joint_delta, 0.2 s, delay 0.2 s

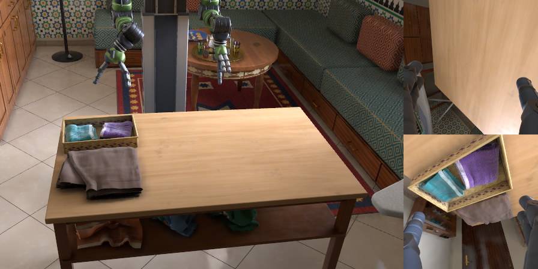R joints -6 -19 121 -48 -94 -58, 423 -297 222, 50 -17 -85, 35 94 2, 126, tips 0 -75 145, 12 74 146, -12 74 146. L joints -2 -28 130 0 -97 2, 388 212 222, 70 -1 -71, -71 1 -70, 126, tips 0 75 146, 12 -74 147, -12 -74 146. Torso joints 778. Base. Camera 2204 -292 1036, -83 19 -52, 19 98 5

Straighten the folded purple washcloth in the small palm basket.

done
